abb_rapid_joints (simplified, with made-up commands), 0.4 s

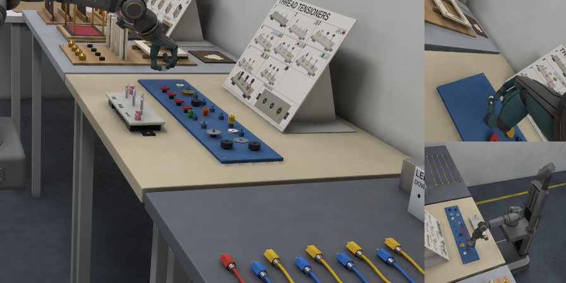R joints 106 -52 105 86 70 44 -30, 570 248 52, 5 2 -100, 95 29 6, 7, tips 15 24 91, 15 51 92, 6 36 55. Torso joints 438. Base. Camera 35 -1536 470, 34 89 -31, 94 -33 8
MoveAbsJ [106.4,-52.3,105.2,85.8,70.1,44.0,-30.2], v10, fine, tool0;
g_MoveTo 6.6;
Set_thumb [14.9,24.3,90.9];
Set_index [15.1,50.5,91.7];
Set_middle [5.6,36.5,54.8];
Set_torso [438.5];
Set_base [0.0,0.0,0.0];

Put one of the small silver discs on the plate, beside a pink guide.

MoveAbsJ [93.9,-40.2,95.6,106.7,69.5,40.6,-43.5], v300, fine, tool0;
g_MoveTo 0.0;
Set_thumb [14.4,26.8,88.8];
Set_index [15.1,46.9,89.5];
Set_middle [5.6,36.5,54.7];
Set_base [0.0,-0.1,0.0];
